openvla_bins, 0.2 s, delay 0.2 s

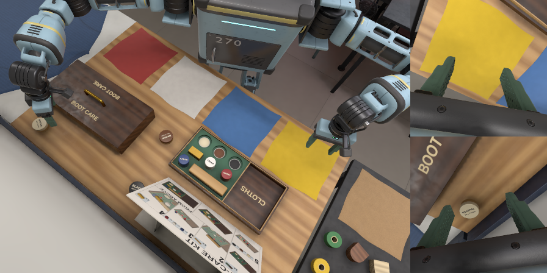R -541 -83 908, -20 43 88, 27 89 -38, 76. L 392 38 875, -8 49 87, -94 -31 9, 67. Base. Camera 969, 6 -42 -91

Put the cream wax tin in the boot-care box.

100 127 142 128 128 137 176 128 128 128 128 128 128 155 128 128 128
